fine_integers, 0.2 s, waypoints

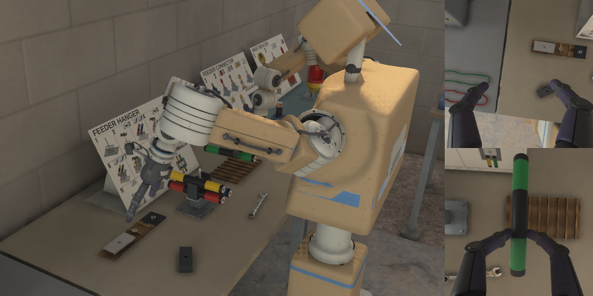R 439 -278 107, 36 0 -93, 0 -100 0, 20, tips 0 -18 145, 0 18 145. L 389 364 245, 34 6 -94, 17 -99 0, 105, tips 0 61 146, 0 -60 147. Base. Camera -251 1210 894, 41 -81 -43, -88 -47 4
43899,-27751,10736,-30856,10,-5715,1974,0,-1822,14474,0,1812,14546,38869,36437,24513,-30504,-2576,-5449,10483,0,6123,14595,0,-6019,14669,0,0,0

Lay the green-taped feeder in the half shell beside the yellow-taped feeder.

43681,-23045,12904,-30892,-6,-5817,499,0,722,13170,0,-1900,12413,38878,36481,24488,-30517,-2579,-5451,10482,0,6163,14588,0,-6012,14677,-3,-2,2
